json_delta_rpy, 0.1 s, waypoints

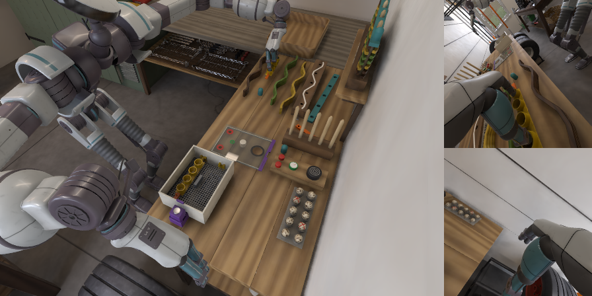R 750 -483 284, -1 -1 -100, 100 0 -1, 119, tips 21 -14 152, 30 130 154, 6 130 155. L 614 647 70, 18 1 -98, -5 100 1, 65, tips 21 0 153, 22 -115 155, 9 -55 78. Base. Camera 930 -586 880, -29 56 -78, 90 44 -2

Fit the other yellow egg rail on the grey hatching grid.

{"right": {"position": {"x": 0.1, "y": -0.8, "z": -0.4}, "rotation": {"roll": 0.3, "pitch": -0.4, "yaw": -0.1}, "thumb": {"thumb_x": -0.1, "thumb_y": 0.0, "thumb_z": 0.0}, "index": {"index_x": 0.0, "index_y": -0.1, "index_z": 0.0}, "middle": {"middle_x": 0.0, "middle_y": -0.1, "middle_z": 0.0}}, "left": {"position": {"x": 11.9, "y": -67.5, "z": 28.8}, "rotation": {"roll": -0.2, "pitch": 0.4, "yaw": -0.4}, "grip": 0.42, "thumb": {"thumb_x": 0.2, "thumb_y": -15.9, "thumb_z": 1.0}, "index": {"index_x": 0.9, "index_y": 13.7, "index_z": 0.8}, "middle": {"middle_x": 0.0, "middle_y": 0.0, "middle_z": -0.1}}, "base": {"forward": -0.1, "left": -0.5, "turn_left": 0.0}}
